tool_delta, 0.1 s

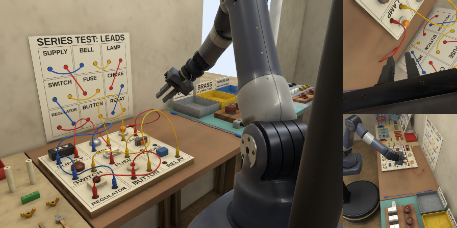R -36 289 982, -69 69 21, -71 -61 -34, 24. Base. Camera 467, 0 34 94, 100 0 0

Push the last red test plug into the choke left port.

R470499505498501545500
